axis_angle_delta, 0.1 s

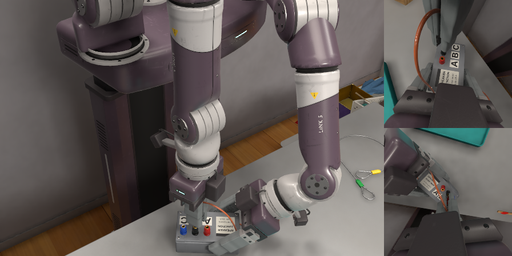R 318 -232 910, 1 0 -100, 21 -98 1, 7. L 336 -191 848, -54 -50 -67, -67 74 -1, 74. Camera 663 -593 1527, -54 55 -64, 71 71 0

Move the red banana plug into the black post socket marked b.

right position: 0.0 0.0 -0.5; gripper: 0.0
left position: -0.2 0.1 -0.8; rotation: -0.30 0.80 -0.52 0.3; gripper: 6.4
